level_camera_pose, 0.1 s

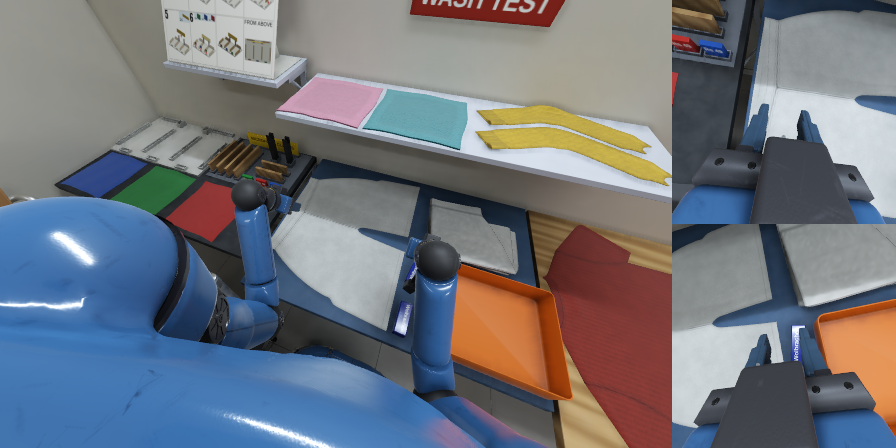R 246 558 323, 24 79 57, 92 0 -39, 42. L -150 559 491, 24 79 56, 92 0 -39, 43. Base. Head 23 54. Camera 1494, 0 80 59, 100 0 0
R562640331524579557592500461042 L463640373524579556592500461043 B500500500 E500500

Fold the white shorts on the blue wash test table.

R562640330524579557592500461042 B524536500
